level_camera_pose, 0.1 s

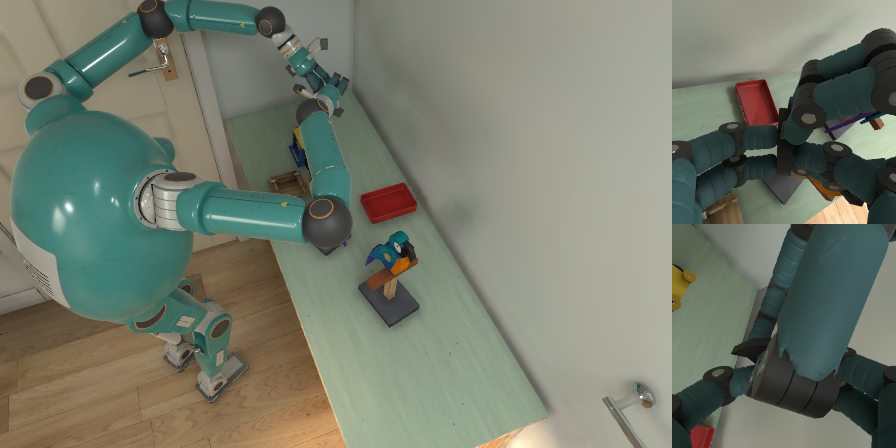R -9 879 1064, 21 48 85, 43 -83 36, 19, tips 0 -21 130, 12 15 131, -12 15 131. L -19 887 1062, 61 72 -33, -7 -37 -93, 6, tips 0 12 129, 12 -11 130, -12 -11 130. Base. Camera 1249, -1 80 60, 100 1 0
R498720516521548585543417536019t500500500i500500500m500500500 L495722515561572467493463407006t500500500i500500500m500500500 B500500500

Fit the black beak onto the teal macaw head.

R498720516521548585543417536015t500501499 L495722515561572467493463407000t500491495i500509496m500508496
